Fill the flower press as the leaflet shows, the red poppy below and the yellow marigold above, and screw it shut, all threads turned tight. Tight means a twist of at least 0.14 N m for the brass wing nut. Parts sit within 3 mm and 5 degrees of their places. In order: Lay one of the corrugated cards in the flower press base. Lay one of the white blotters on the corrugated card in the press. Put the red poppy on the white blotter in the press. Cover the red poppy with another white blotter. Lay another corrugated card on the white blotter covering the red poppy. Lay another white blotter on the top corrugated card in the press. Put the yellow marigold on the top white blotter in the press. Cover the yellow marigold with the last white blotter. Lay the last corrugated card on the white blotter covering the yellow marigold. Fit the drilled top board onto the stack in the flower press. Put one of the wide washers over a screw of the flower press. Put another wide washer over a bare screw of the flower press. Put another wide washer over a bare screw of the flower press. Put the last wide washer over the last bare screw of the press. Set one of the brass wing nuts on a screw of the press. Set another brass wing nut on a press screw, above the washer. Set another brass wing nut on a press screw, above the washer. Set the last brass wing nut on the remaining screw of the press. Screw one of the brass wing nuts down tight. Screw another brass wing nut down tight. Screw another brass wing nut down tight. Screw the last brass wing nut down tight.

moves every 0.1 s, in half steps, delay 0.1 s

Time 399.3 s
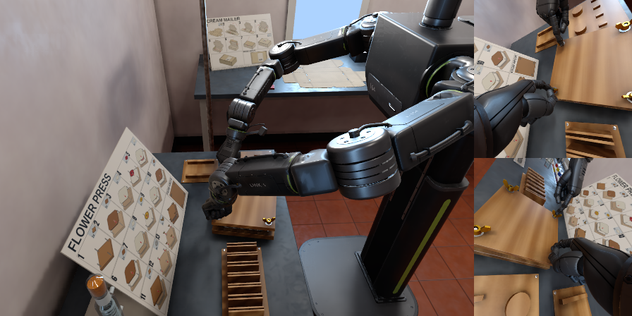C538 R492663444506599509448510415000t528566580i526590603m505534554r492531549l482531546e537596521 L488660387518596477558470424000t528434579i524407601m504467554r492468550l482469546e546574344

R481500506i499507497 Li497502501
R482502510i498505498 Li497501501
R487502512i497503499
R488502516
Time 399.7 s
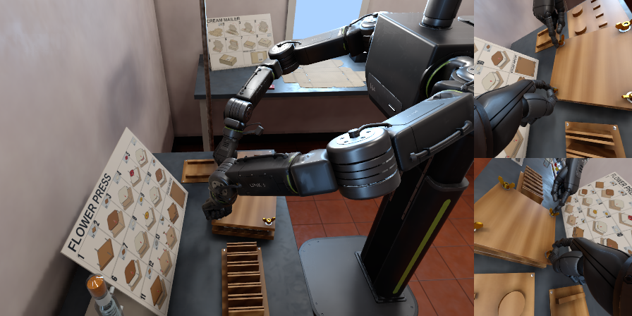C538 R489663445506599509448510415000t528566580i527597600m505534554r492531549l482531546e537596520 L488660387518596477558470424000t528434579i524407601m504467554r492468550l482469546e546574344

R490502516i496501500 Li497502502
R495502518i497500500 Li497503502
R497502518i497498501
R502502517i497496502
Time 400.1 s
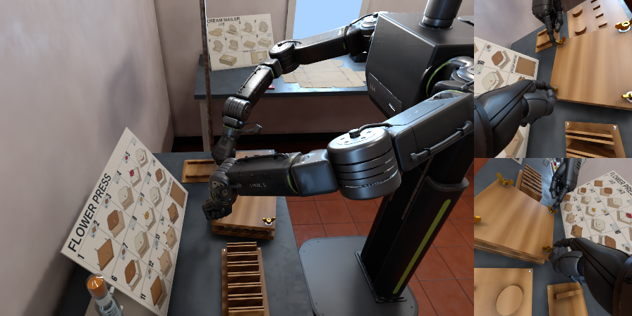C538 R488663447505599509448510415000t528566580i525600599m505534554r492531549l482531546e537595521 L488660387518596477558471424000t528434579i524407602m504467554r492468550l482469546e546574344

R505502517
R509502516i498495502 Li496503501
R512502513i499494502
R515500511i500494502
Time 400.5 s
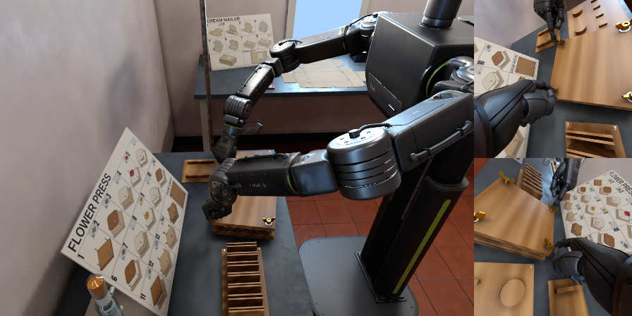C538 R489663450505600509447510416000t528566580i523598599m505534554r492531549l482531546e538595524 L488660387518596477558471424000t528434579i524407602m504467554r492468550l482469546e546574344

R517500507i500493502 Li496503502
R517500504
R518502500i501494502 Li496503501
R517502495i501495502 Li496505501
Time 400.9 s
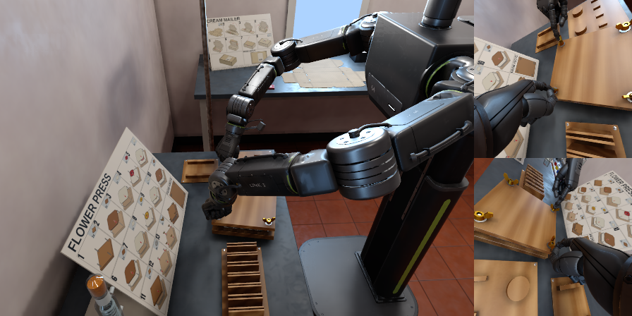C538 R491663451505599509447510416000t528566580i522594600m505534554r492531549l482531546e539595526 L488660387518596477558471424000t528434579i524408603m504467554r492468550l482469546e546574344

R517502493i502495502e499496501
R515502490i502494503 Li496503501
R514502485i502494503
R511500482i503495502 Li496502501
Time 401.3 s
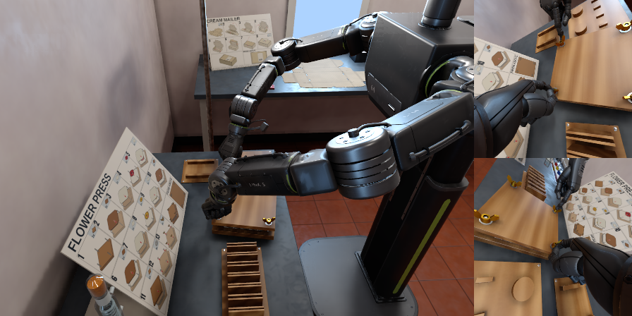C538 R494663450505599509447510416000t528566580i522590603m505534554r492531549l482531546e540595527 L488660387518596477558471424000t528434579i524409602m504467554r492468550l482469546e546574344

R508500479
R504500480i504498501
R500502479i503500500
R496500480i502502499 Li497502501
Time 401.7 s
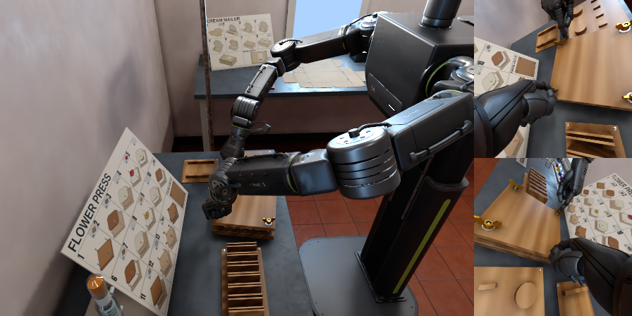C538 R495663447505599509447510416000t528566580i524584605m505534554r492531549l482531546e539595526 L488660387518596477558470424000t528434579i524408602m504467554r492468550l482469546e546574344

R491500481i502504499
R488500484i501505498
R485502486i501506498
R485502489i501507498
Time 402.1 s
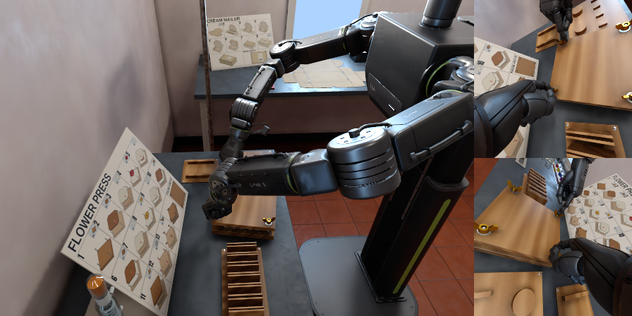C538 R494663445506599509447510416000t528566580i525583605m505534554r492531549l482531546e538596523 L488660387518596477558470424000t528434579i524408602m504467554r492468550l482469546e546574344

R482502492i500508498
R480502496i500508497
R480502499i499508497
R480502502i499508497
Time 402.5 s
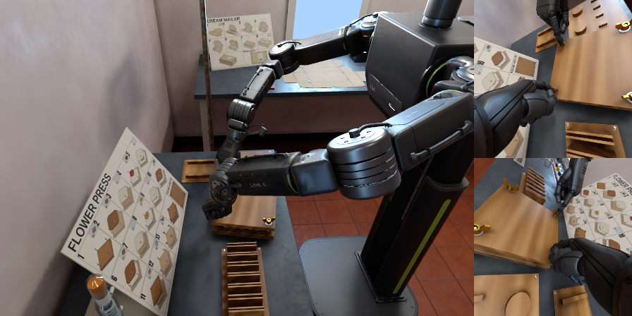C538 R492663444506599509448510415000t528566580i526588603m505534554r492531549l482531546e537596521 L488660387518596477558470424000t528434579i524407602m504467554r492468550l482469546e546574344

R481504506i499509496
R482504510i498507497
R485502513i497505498
R489502515i497504498
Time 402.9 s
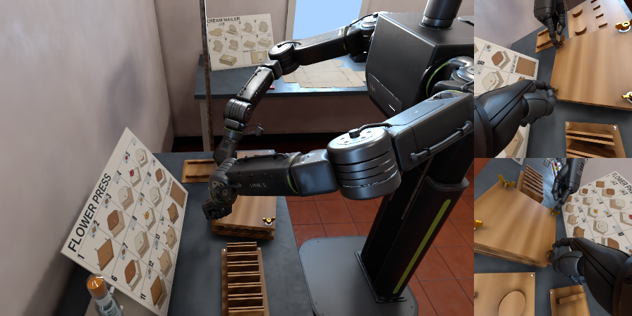C538 R489663445506599509448510415000t528566580i527597600m505534554r492531549l482531546e537596520 L488660387518596477558471424000t528434579i524407602m504467554r492468550l482469546e546574344

R492500515i496499500
R496502517i497498501
R499502517i497495503
R502502517i498494503 Li496503501
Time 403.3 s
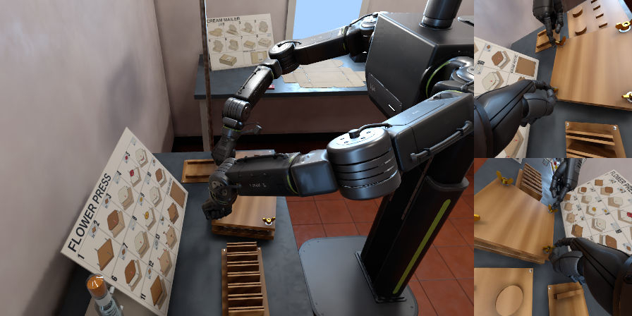C538 R488663447505599509447510416000t528566580i524601598m505534554r492531549l482531546e537596521 L488660387518596477558471424000t528434579i524407602m504467554r492468550l482469546e546574344

R502502514i499492504
Ri500491504
Ri500490505 Li496503501
Ri501496502
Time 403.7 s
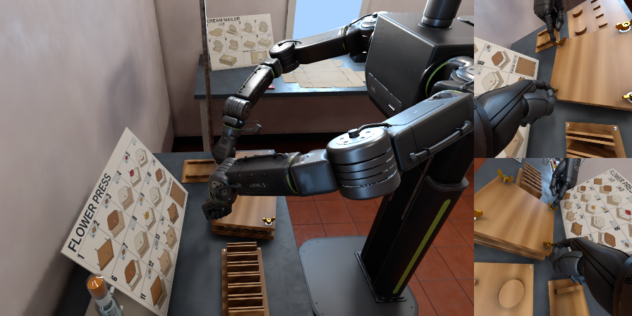C538 R488663449505600508447510416000t528566580i521596600m505534554r492531549l482531546e538595523 L488660387518596477558471424000t528434579i524408602m504467554r492468550l482469546e546574344

Ri501495502
Ri502499500
Ri502500500 Li496503501
hold
Li497504502
Li496505502
hold
Li497504502
hold
R500500500
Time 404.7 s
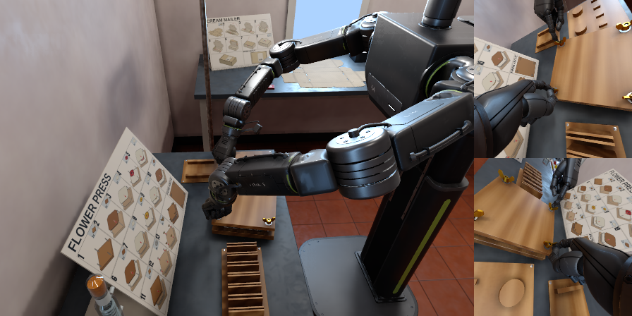C538 R488663449505599509447510416000t528566580i524592602m505534554r492531549l482531546e538595523 L488660387518596477558470424000t528434579i524408602m504467554r492468550l482469546e546574344

R503500503 Li497503501
R505500506
R509500508
R511500506
hold
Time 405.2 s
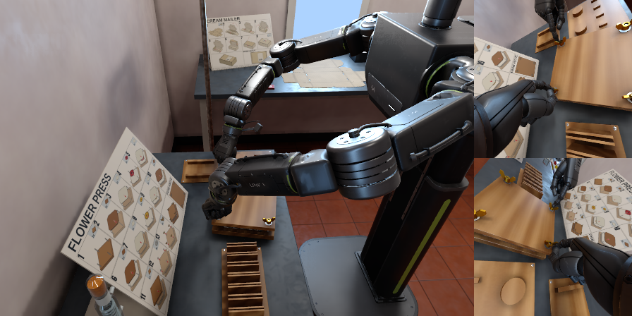C538 R489663450505599509447510416000t528566580i524592602m505534554r492531549l482531546e539595524 L488660387518596477559471424000t528434579i524408602m504467554r492468550l482469546e546574344

hold
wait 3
Li496503502
hold
hold
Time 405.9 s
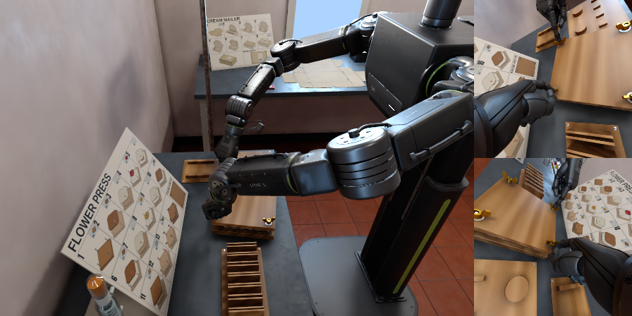C538 R490663451505599509447510416000t528566580i524592602m505534554r492531549l482531546e539595525 L488660387518596477559471424000t528434579i524408602m504467554r492468550l482469546e546574344

Li497502501
R497502500
hold
R494500500
R494492500
R495482497
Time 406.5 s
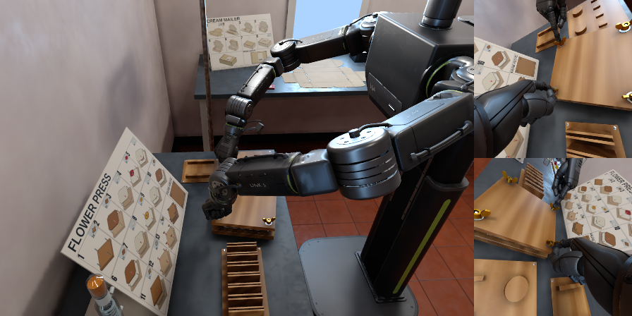C538 R490663451505599509447510416000t528566580i524592602m505534554r492531549l482531546e539595525 L488660387518596477558471424000t528434579i524408603m504467554r492468550l482469546e546574344

R496468493 L504516496
R497460487 L504508499
R495462473 L504496502
R494472460 L503482503
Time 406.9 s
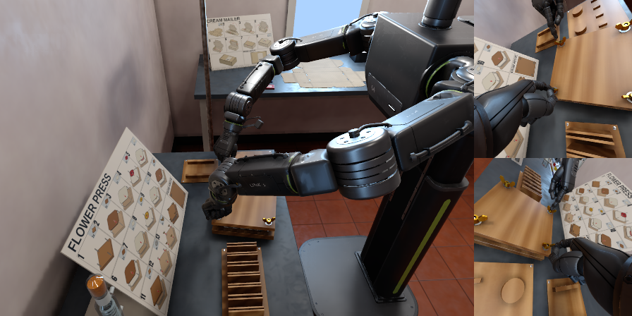C538 R489659450505599509447510416000t528566580i524592602m505534554r492531549l482531546e538594525 L488659387519595477558470425000t528434579i524408602m504467554r492468550l482469546e546574344

R496482456e478492463 L503470503i497503500
R498490462 L503462503
R502494475 L504468502i502499499
Li503497499
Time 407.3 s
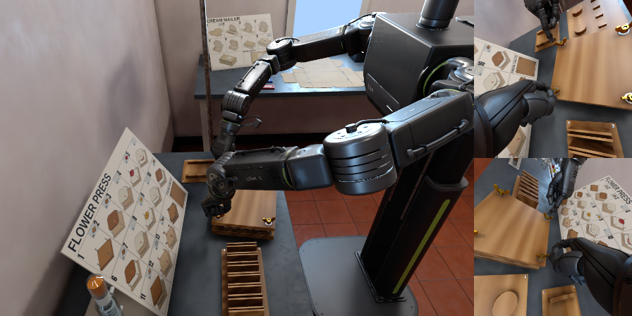C538 R488656444506599509447511416000t528566580i524592602m505534554r492531549l482531546e536592521 L488656387521594473558466426000t528434579i521411603m504467554r492468550l482469546e545571344

hold
hold
R501500499
hold
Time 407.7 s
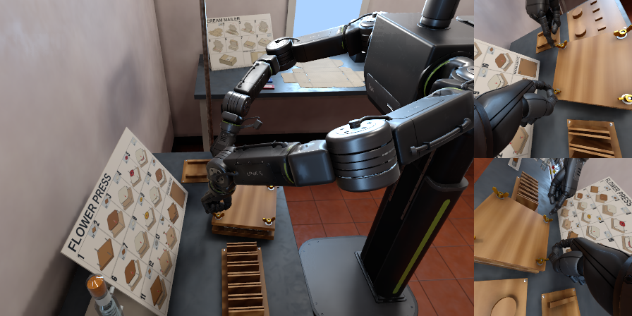C538 R488656442506599509447510416000t528566580i524592602m505534554r492531549l482531546e535592520 L488654388521594473558466426000t528434579i524408602m504467554r492468550l482469546e545569344

hold
R503500500
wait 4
R506498500
hold
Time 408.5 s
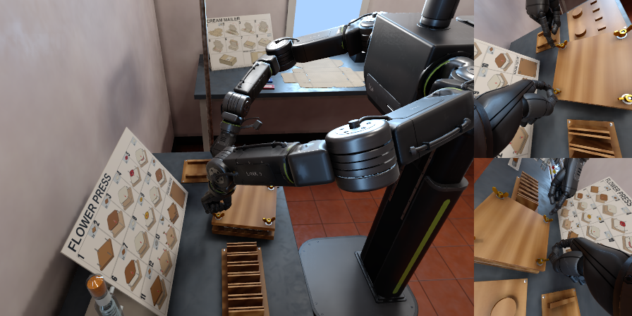C538 R488656442506599509447510416000t528566580i524592602m505534554r492531549l482531546e535592520 L488654387521594473558466426000t528434579i524408602m504467554r492468550l482469546e545569344

hold
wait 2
R505502503 L501500501
R508504506
R514510509 L500504503
